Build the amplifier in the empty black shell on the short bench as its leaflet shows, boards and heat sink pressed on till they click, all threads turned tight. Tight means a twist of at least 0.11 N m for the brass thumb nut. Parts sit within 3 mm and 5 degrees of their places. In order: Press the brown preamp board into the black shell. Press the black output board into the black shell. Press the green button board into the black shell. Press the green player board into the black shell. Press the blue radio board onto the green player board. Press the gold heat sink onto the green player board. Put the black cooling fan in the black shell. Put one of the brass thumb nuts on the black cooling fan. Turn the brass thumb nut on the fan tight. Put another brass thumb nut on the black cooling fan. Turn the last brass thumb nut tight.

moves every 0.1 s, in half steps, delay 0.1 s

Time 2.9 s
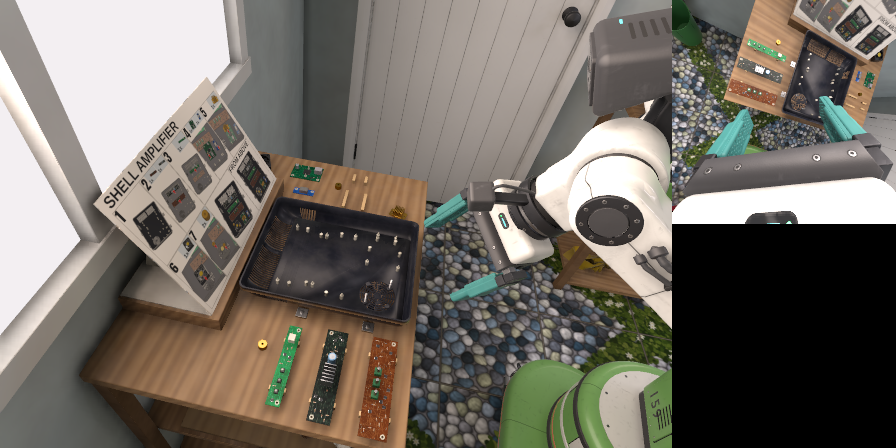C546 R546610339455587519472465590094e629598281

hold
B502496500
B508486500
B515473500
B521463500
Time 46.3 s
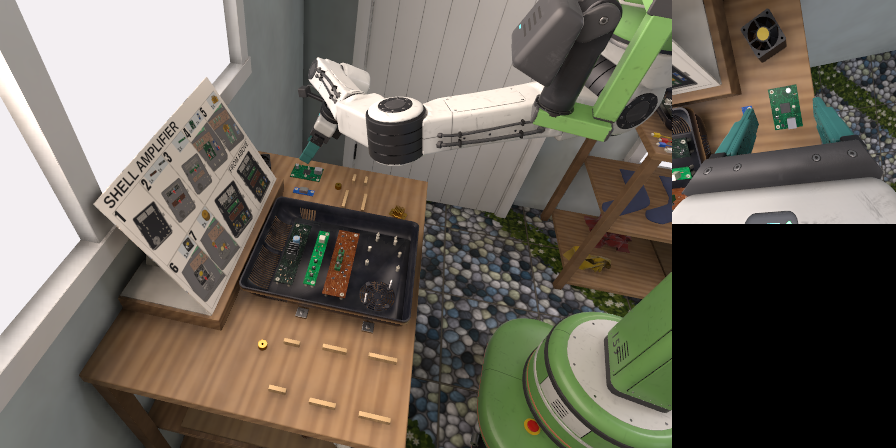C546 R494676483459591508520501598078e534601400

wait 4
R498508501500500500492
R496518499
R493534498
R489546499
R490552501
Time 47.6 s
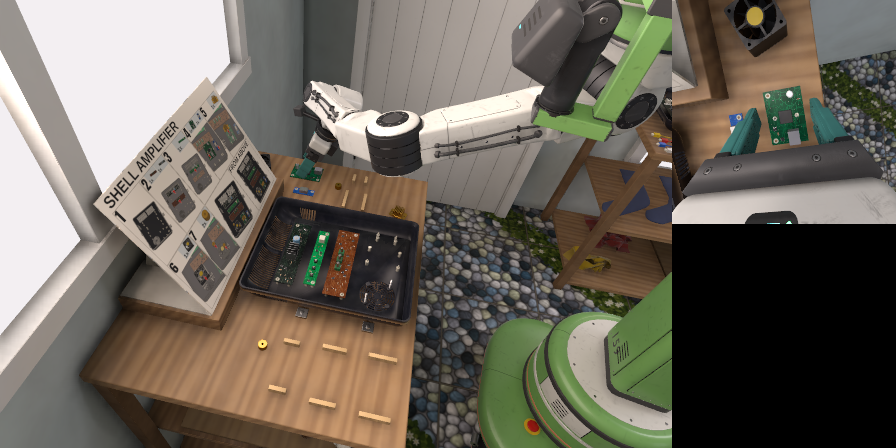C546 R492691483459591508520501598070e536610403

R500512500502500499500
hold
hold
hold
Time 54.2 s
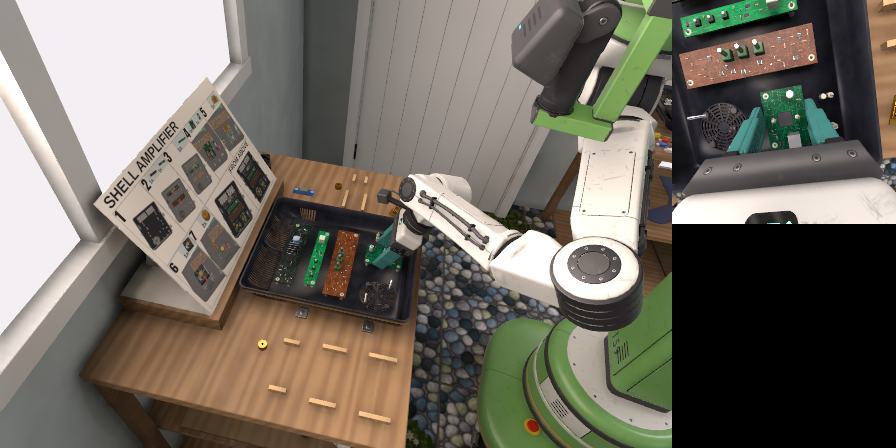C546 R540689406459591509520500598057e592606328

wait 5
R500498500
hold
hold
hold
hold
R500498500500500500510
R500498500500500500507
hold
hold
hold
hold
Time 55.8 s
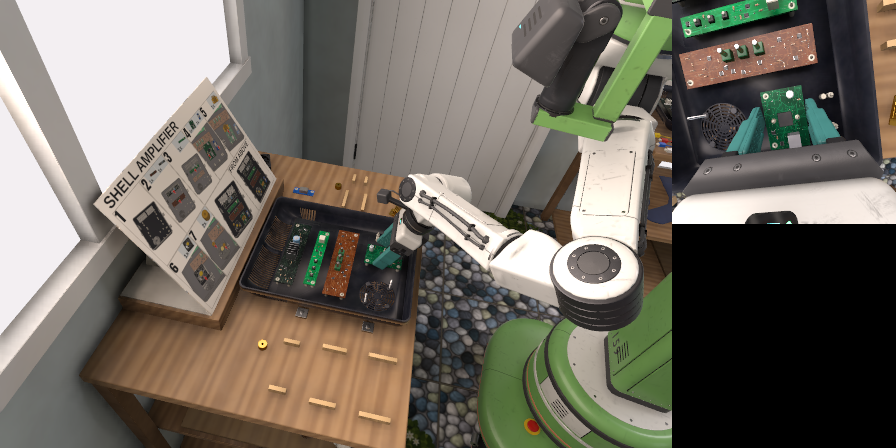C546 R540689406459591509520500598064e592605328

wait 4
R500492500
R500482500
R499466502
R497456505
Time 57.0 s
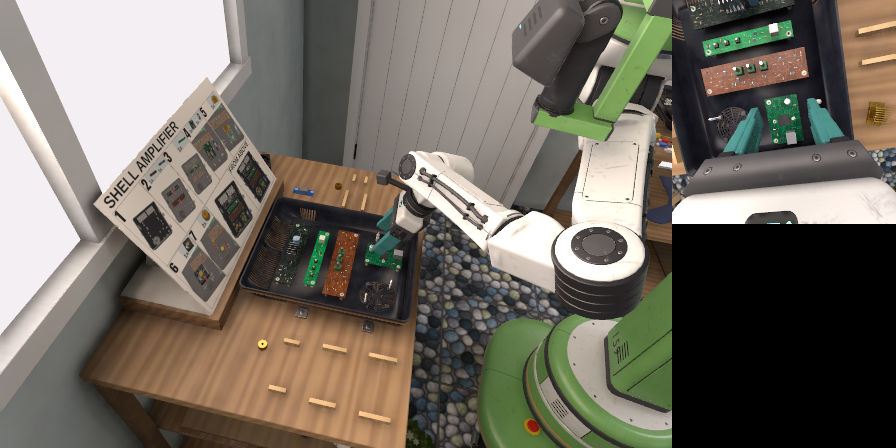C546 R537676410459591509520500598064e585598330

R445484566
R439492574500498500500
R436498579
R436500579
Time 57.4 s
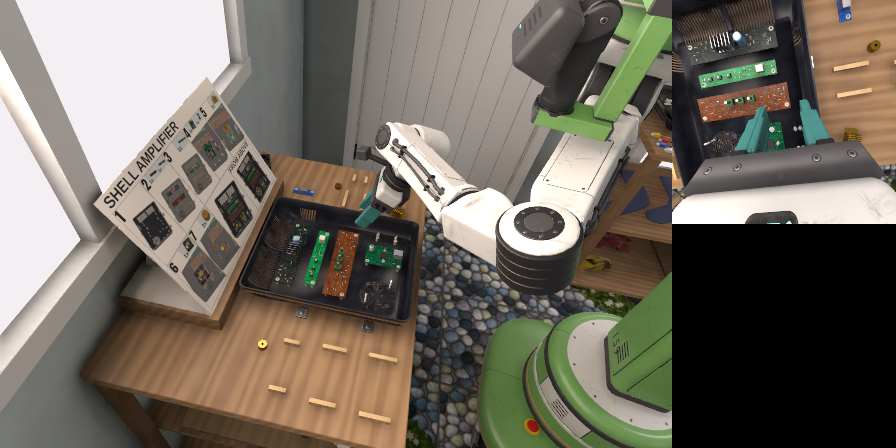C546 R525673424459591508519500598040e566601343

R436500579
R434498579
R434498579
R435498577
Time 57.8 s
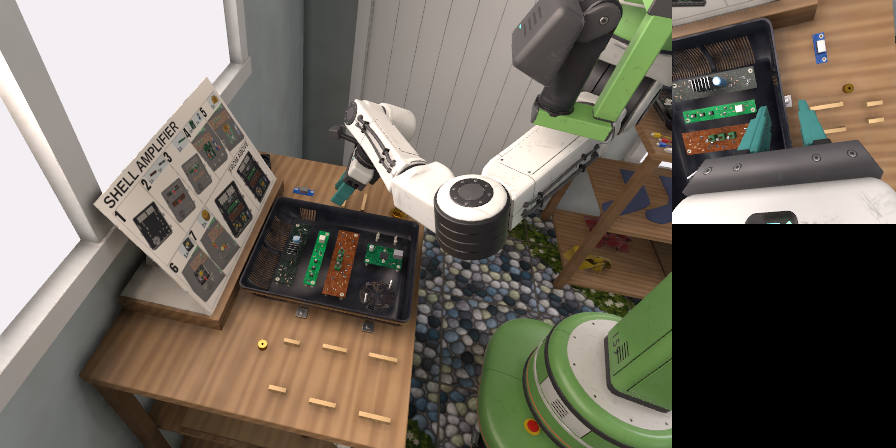C546 R511673441459591508519500598040e551603359

R437500575
R442502571
R450506561
R461512548500500500500
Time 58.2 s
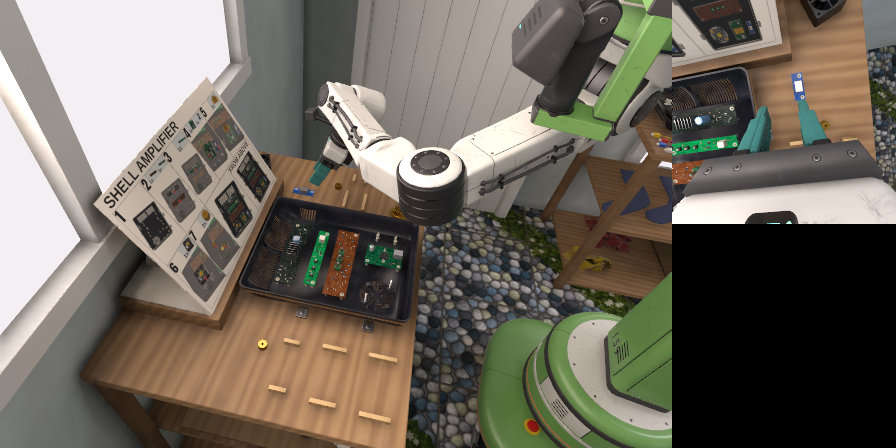C546 R498673456459591508519500598040e543605375

R473516532
R484516519
R494512508
R498510501
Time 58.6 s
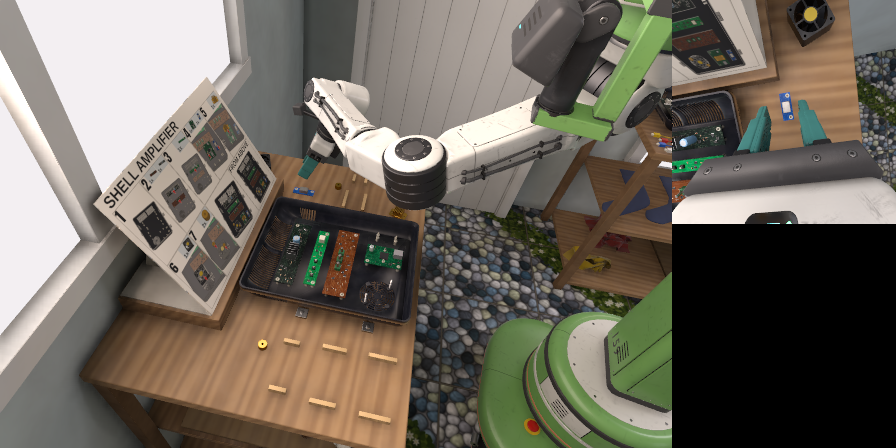C546 R493677462460591508519500598040e541607380

hold
hold
hold
hold
hold
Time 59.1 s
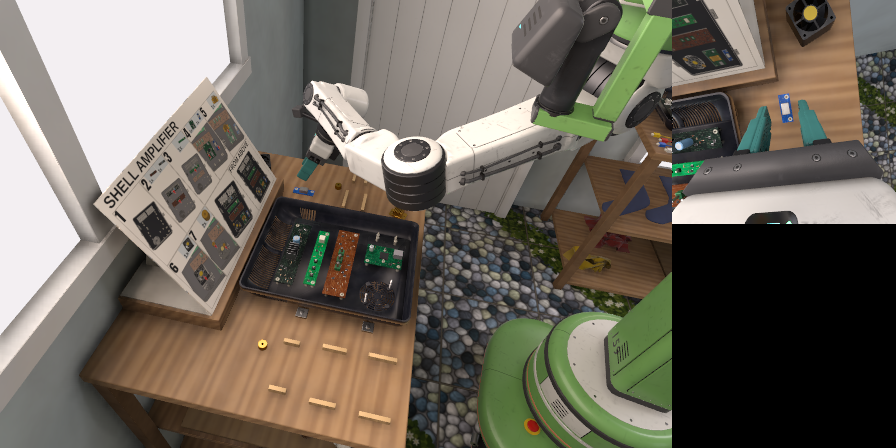C546 R493678462460591508519500598040e541607380

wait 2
R498508501500500500492
R496518501
R496530501
R494538500
R494544500
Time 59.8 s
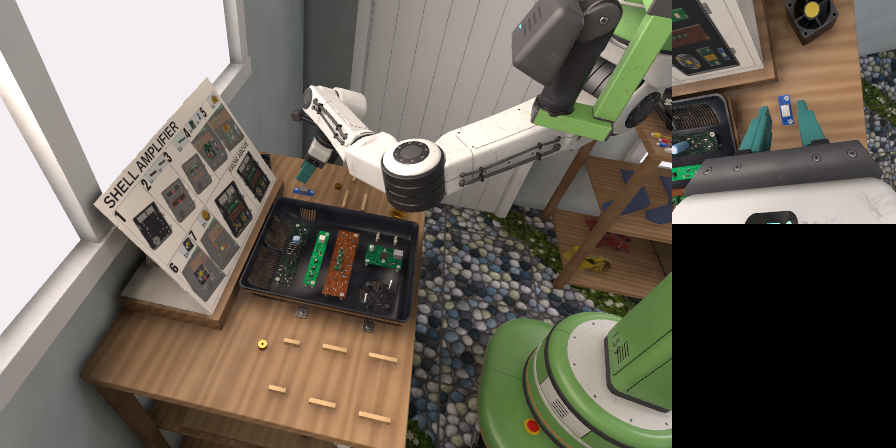C546 R492682462460591508519500598032e541611381

R496544499
R498536501
R500526500
R500516500
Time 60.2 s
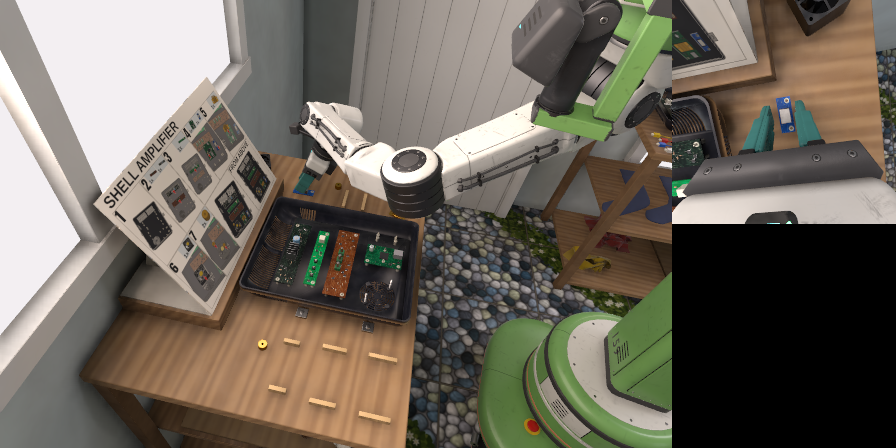C546 R491691462460591508519500598032e542615383

R500510500
hold
hold
R500498500500500500475
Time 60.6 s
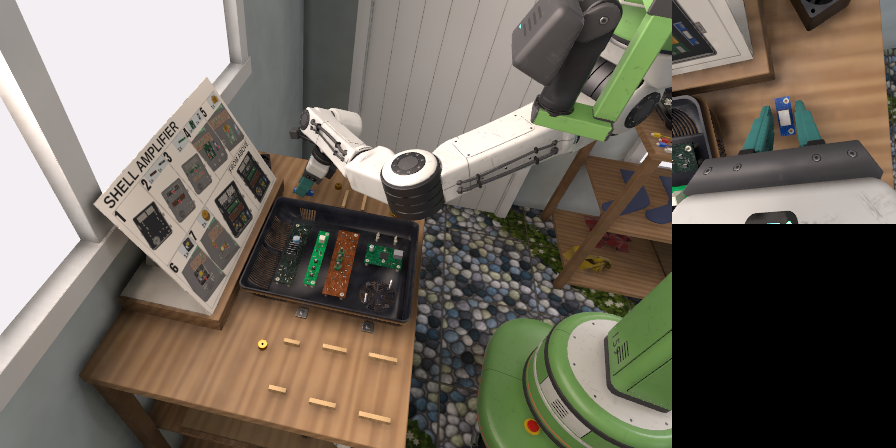C546 R491693462460591508519500598032e543616383

hold
hold
hold
hold
hold
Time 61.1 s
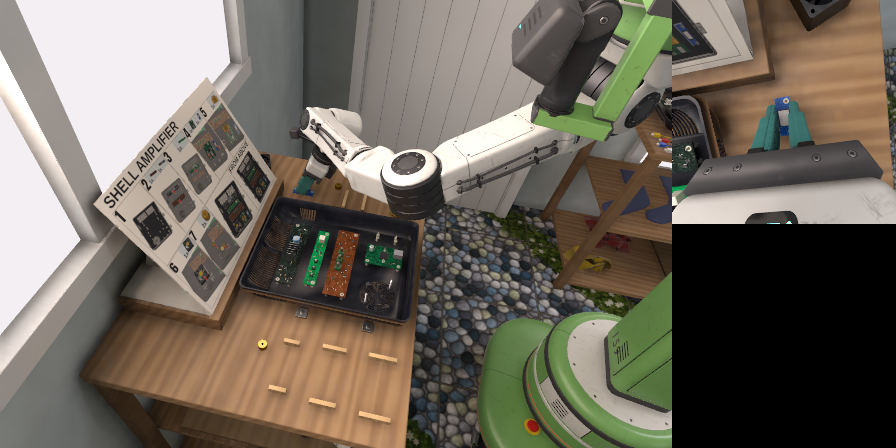C546 R491693463460591508519500598014e542616383

hold
hold
R500492500
R500482500
R500466500
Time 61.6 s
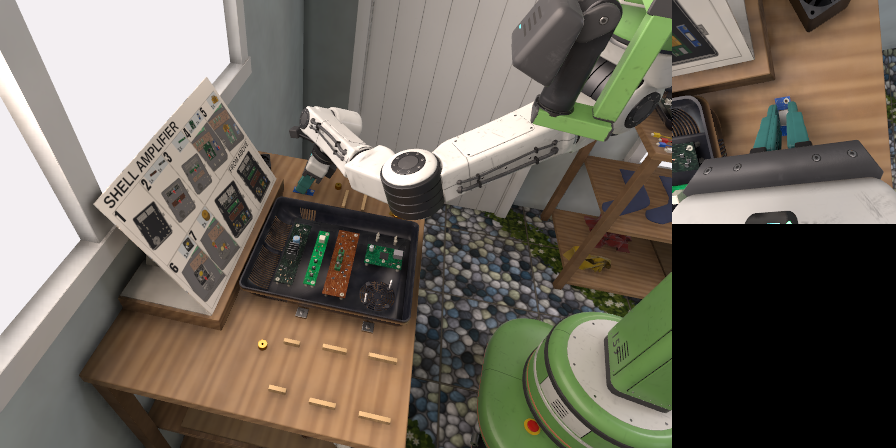C546 R491691462460591508519500598014e542615383

R502452499
R504436499
R507426494
R519432485
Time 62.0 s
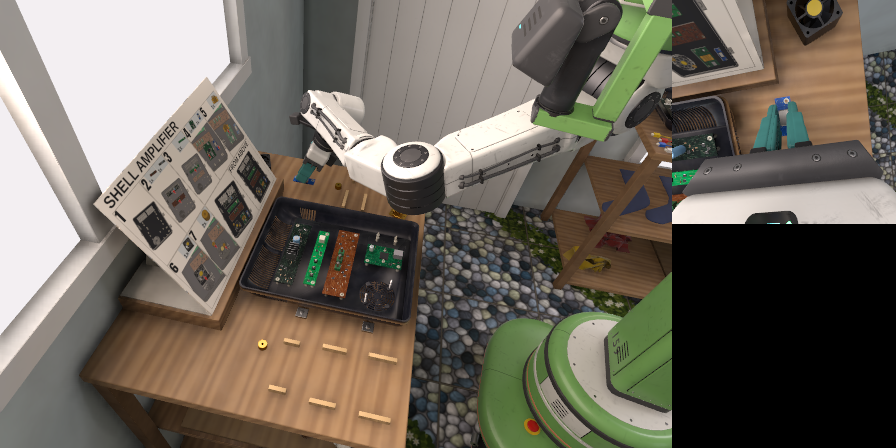C546 R492678462459591508519500598014e541608380

R531442475
R547460465
R560476453500500500500
R570490444
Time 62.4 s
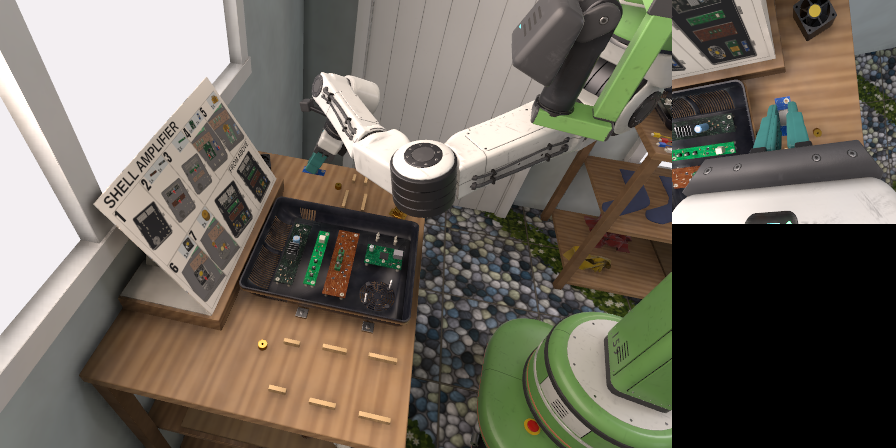C546 R501669455459591508519500598014e545604370

R577498438
R581500437
R582500435
R584502434
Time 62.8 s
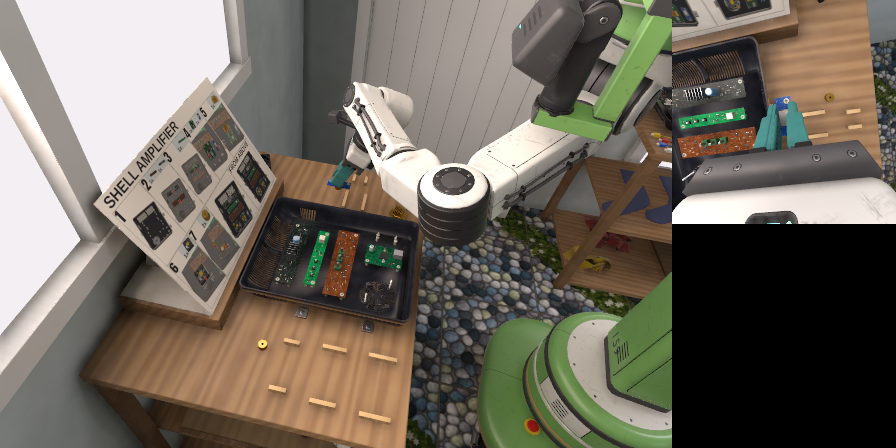C546 R518669441459591508519500598014e554603355

R584502434
R581502437
R577506440
R567518447
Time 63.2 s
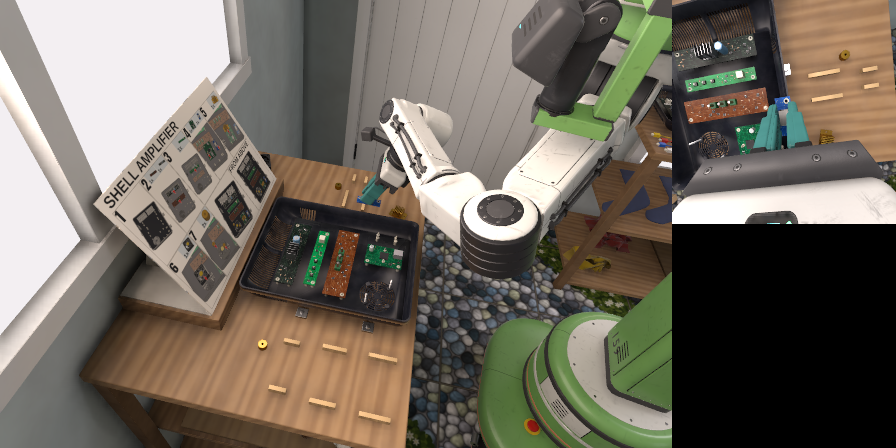C546 R535669428459591508520500598014e567602342

R553530459
R538540471
R524546481
R512544491
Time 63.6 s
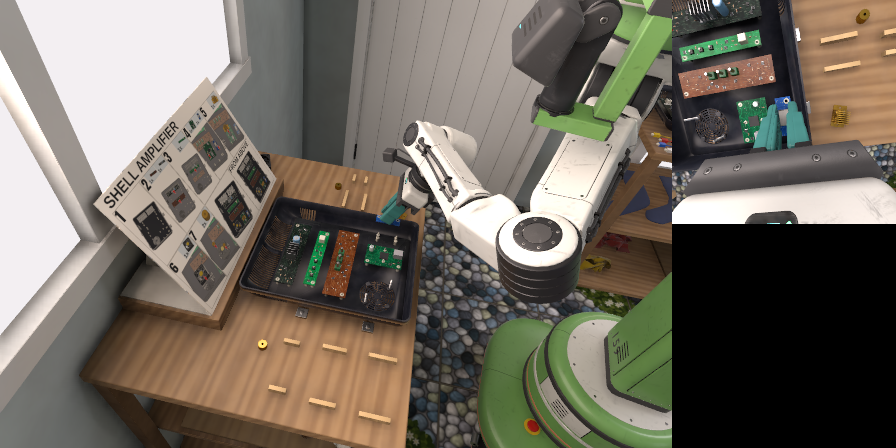C546 R544677421459591508519500598014e577605336

R503538497
R500526500
R500514500
R500506500
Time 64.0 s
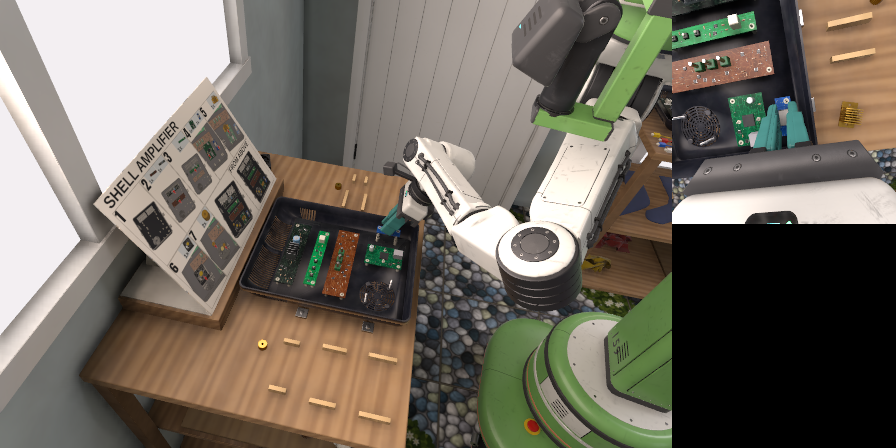C546 R544684421459591508519500598014e577608336

hold
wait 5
R500502500
R499506498501500502500
R499508498
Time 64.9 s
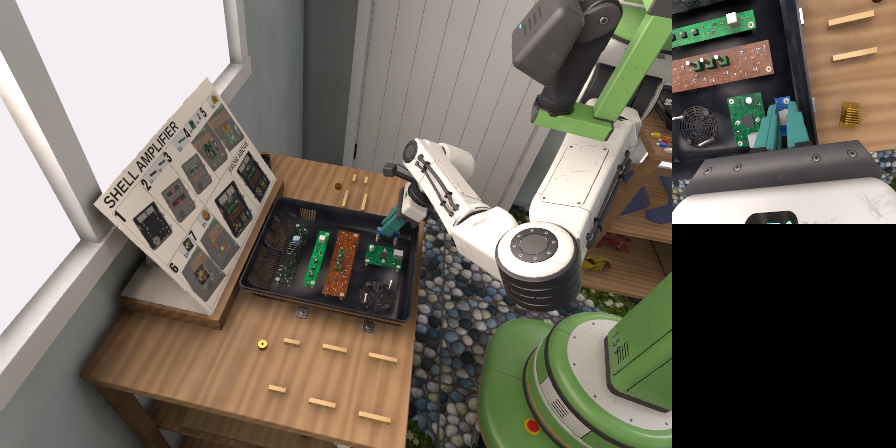C546 R544684421459591508519500598014e578609336

R500510500
R501510502
R502510499
R502510499
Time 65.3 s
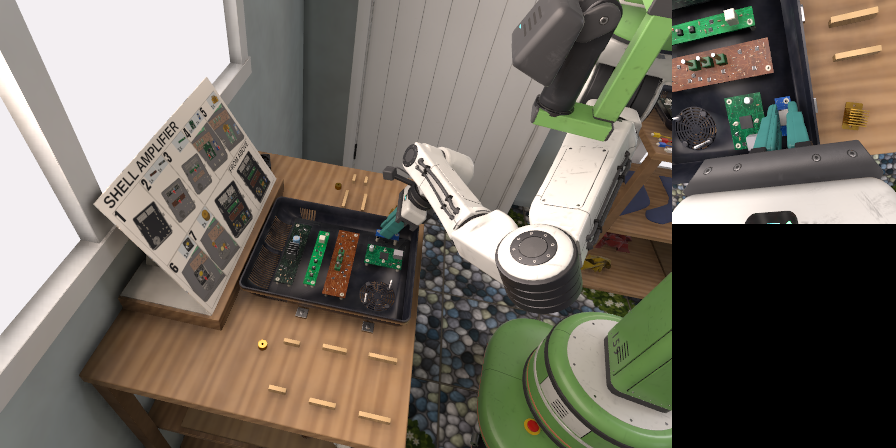C546 R544686421459591508519500598014e578610336

R500510500
R500510500
R500510500
R500512500
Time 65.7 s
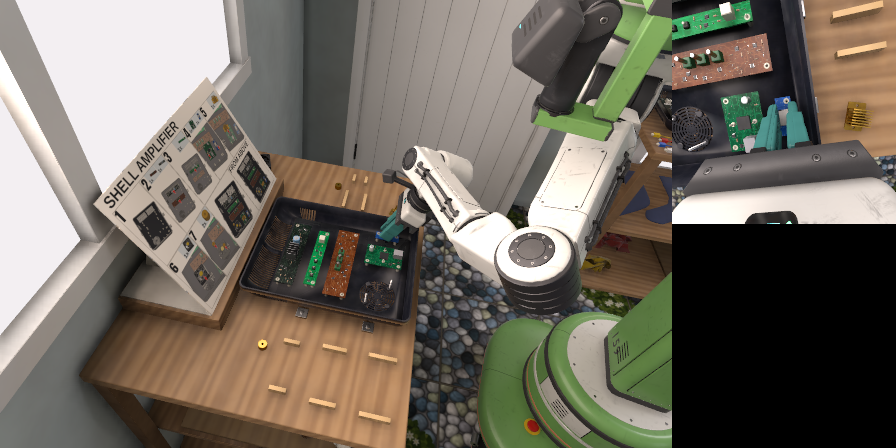C546 R544688421458591508519500598014e578611337

R500514500
R500516500
R500518500
R500500500
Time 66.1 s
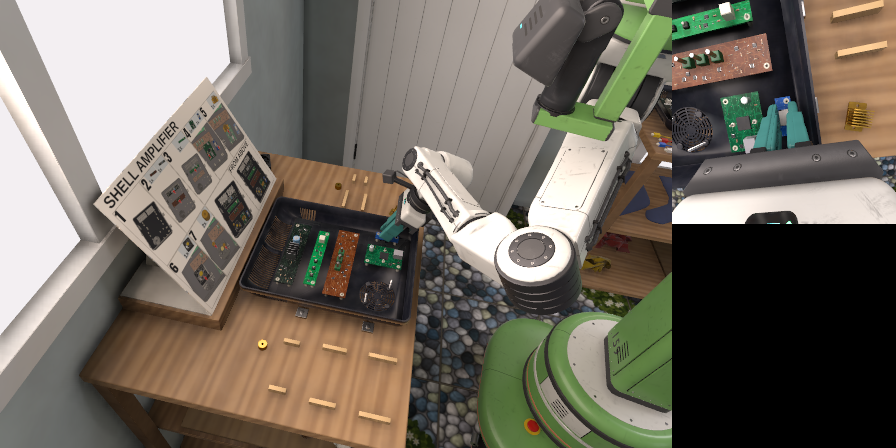C546 R544688421458590508520500598014e578611337

hold
R500500500500500500500
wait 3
R500498500
hold
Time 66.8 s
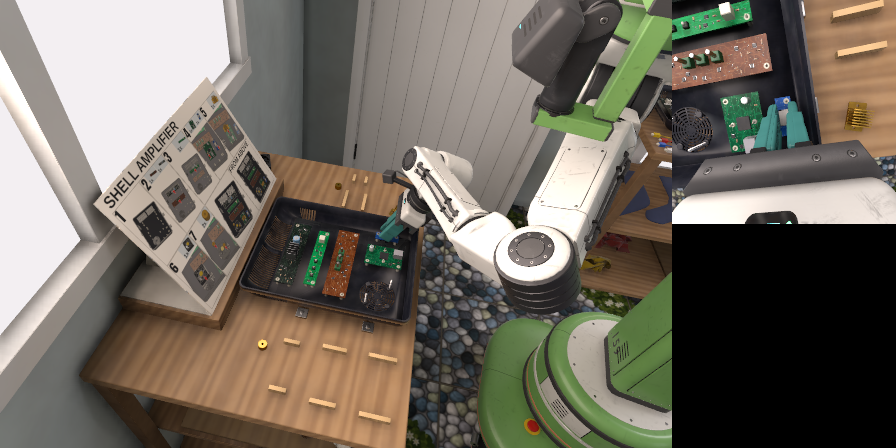C546 R544688421459591508520500598014e578610337

R500496500
hold
hold
R500500500
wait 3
R500500500500500500510
R500500500500500500507
hold
hold
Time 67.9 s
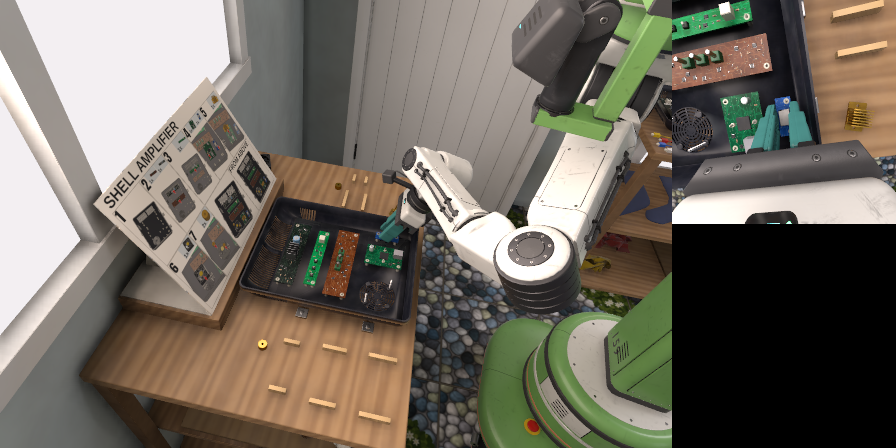C546 R544688421459591508520500598024e578610337

hold
hold
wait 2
R500490500
R502478499
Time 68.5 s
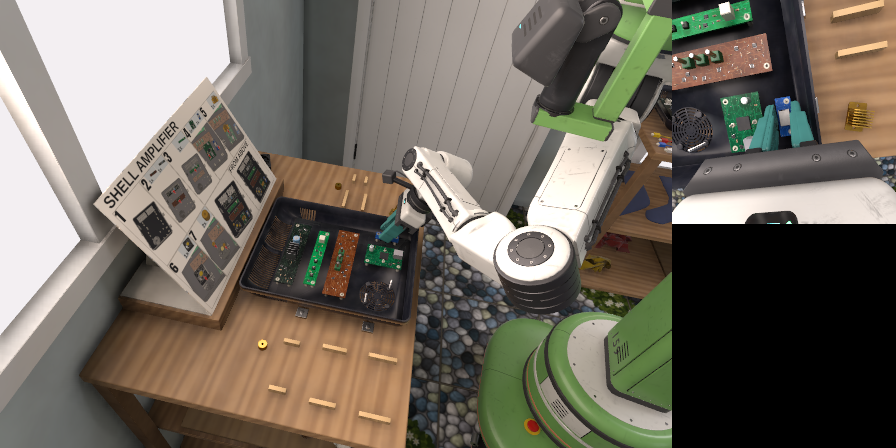C546 R544688421459591508520500598021e578610337

R502464499500496500500
R500456500500490500500
R501450502500480500500
R503450505499470498531
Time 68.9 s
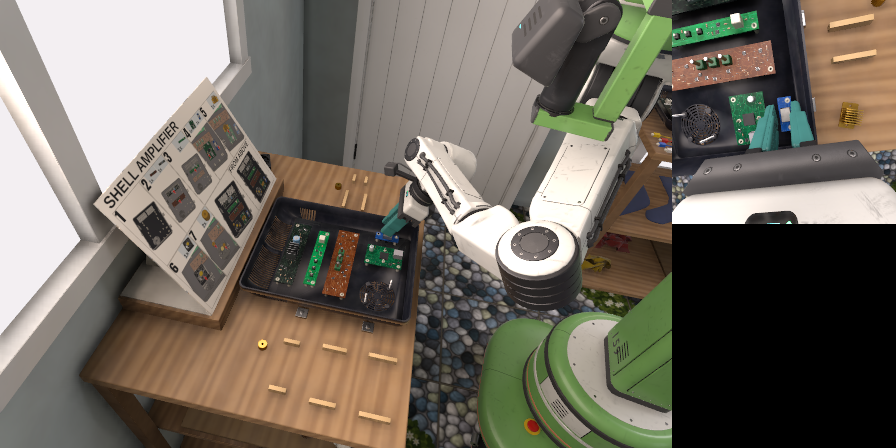C546 R544680420458591506515500599021e576607337

R508460514499460498500e469538533
R510472522499452498500
R514484531499448498500e444558569
R518492537499446498500e428536581
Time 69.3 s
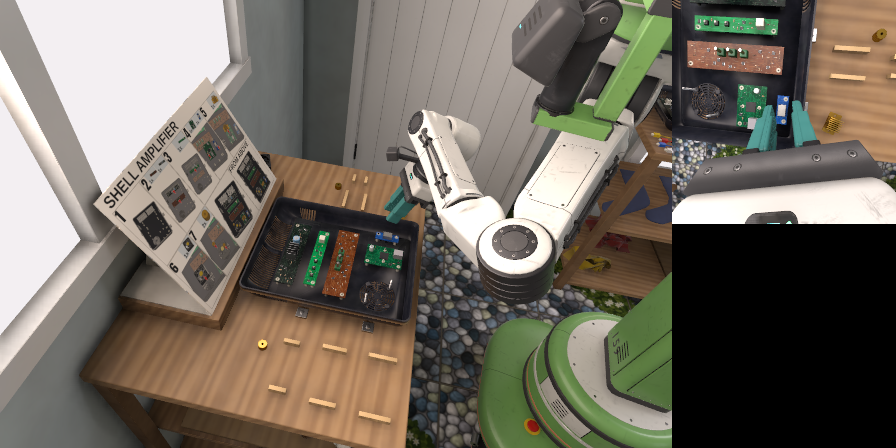C546 R546672424460591494484500599034e568616347

R521496540499446498500e422518589
R521498542499446498500e424506595
R520498544499446498500e431504593
R519496542502446499500e446502587
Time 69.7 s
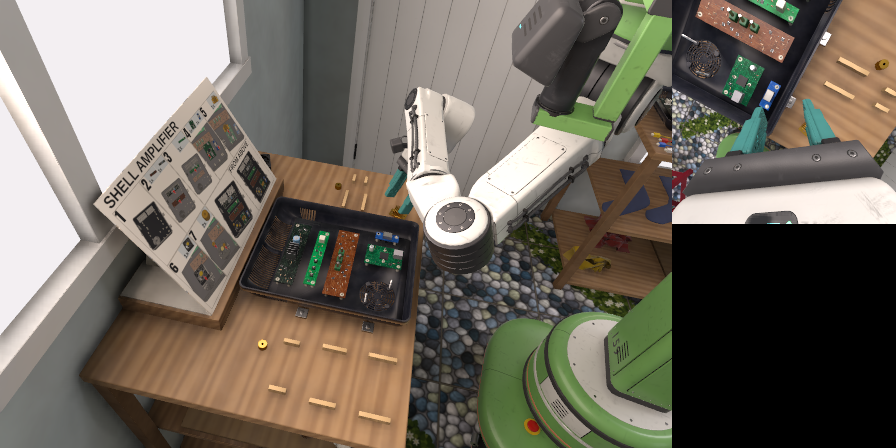C546 R550672432467592479447500585052e552619366

R521498542502448499500e455500580
R521500540502450499500e461494572
R515504535502456499500e472494559
R513510527502466499500e485500543
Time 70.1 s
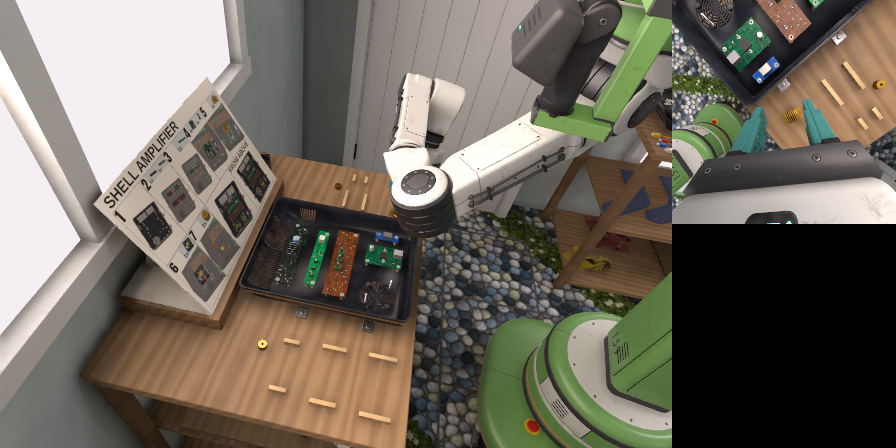C546 R554671441477592469420499559052e544618381

R511516520501476498500e492502531
R507518513499486498500e492500519
R502514506500494500500e494494510
R501510502e495488503
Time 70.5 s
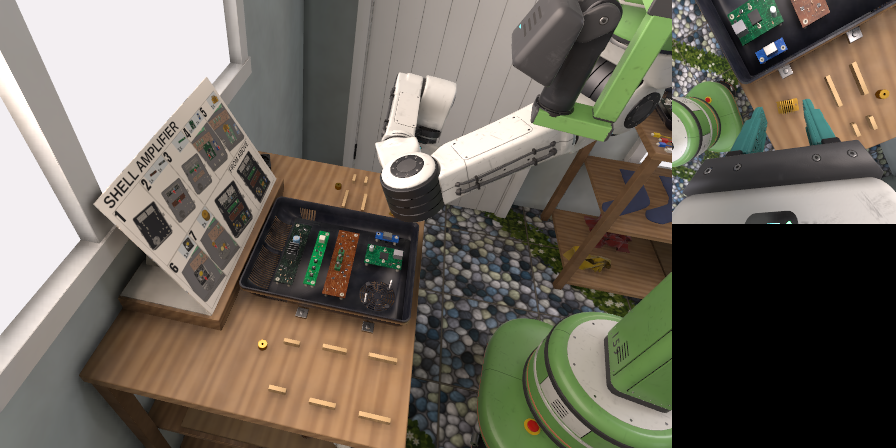C546 R556675445483593466411500546052e542618386

R500506500e496490501
hold
hold
hold
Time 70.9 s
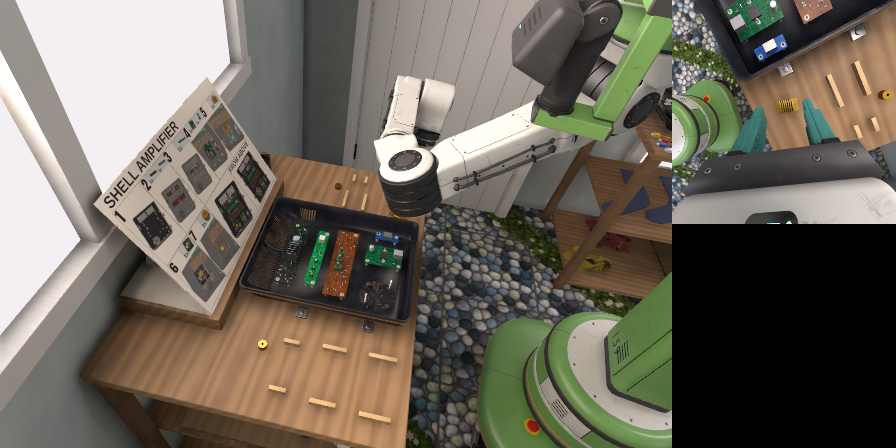C546 R556676445483593467411500546052e542617386

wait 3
R500508500500500500488e498496501
R499518498e496490499
R497528495e492482502
R494538493e490476503
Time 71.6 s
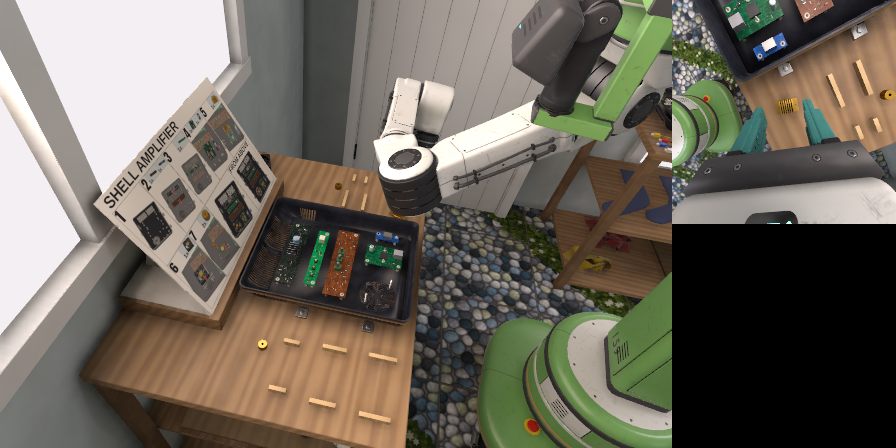C546 R556678445482593467411500546047e541615386

R497544495e491480504
R497544495e490480511
R498536499e491486513
R500526500e494492510
